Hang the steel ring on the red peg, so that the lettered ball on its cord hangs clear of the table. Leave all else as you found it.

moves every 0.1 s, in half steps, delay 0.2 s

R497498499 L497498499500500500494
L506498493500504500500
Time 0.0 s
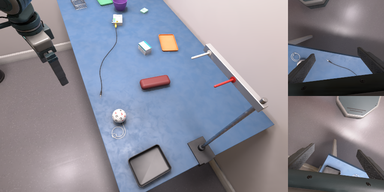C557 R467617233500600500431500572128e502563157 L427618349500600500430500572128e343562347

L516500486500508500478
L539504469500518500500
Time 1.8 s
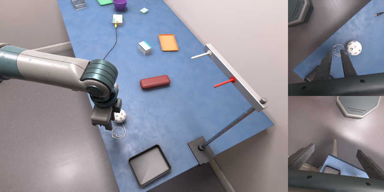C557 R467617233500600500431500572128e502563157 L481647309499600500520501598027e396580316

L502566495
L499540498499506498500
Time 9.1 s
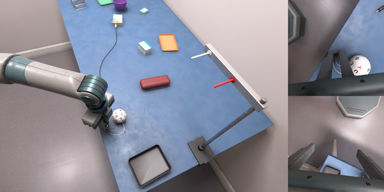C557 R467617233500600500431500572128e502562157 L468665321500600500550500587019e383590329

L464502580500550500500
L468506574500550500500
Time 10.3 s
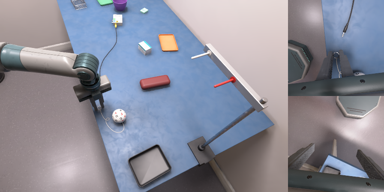C557 R467617233500600500431500572128e503562157 L460667341500600500586500550019e375592334

L504508489
L501510493500500500505
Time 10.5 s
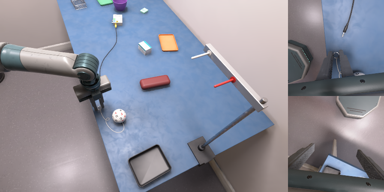C557 R467617233500600500431500572128e503562157 L461668340500600500586500550019e376592334

hold
hold
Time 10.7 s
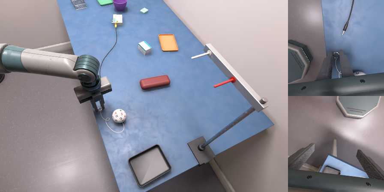C557 R467617233500600500431500572128e503562157 L461669339500600500586500550024e376592333

L497502499498500501497
hold
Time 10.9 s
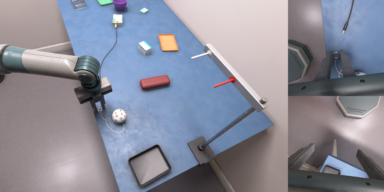C557 R467617233500600500431500572128e503562157 L461669339500600500586500550024e376592333

L497502499500500500497
hold
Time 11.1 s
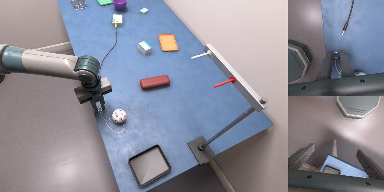C557 R467617233500600500431500572128e503562157 L461669339500600500586501550021e376593333

hold
hold
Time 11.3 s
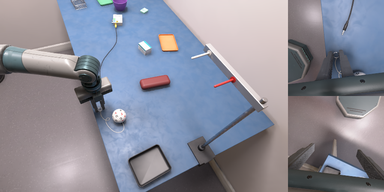C557 R467617233500600500431500572128e503562157 L461669340500600500586500550019e376593333

L497492499500500500497
L497480497502502499500
L495466498507506497497
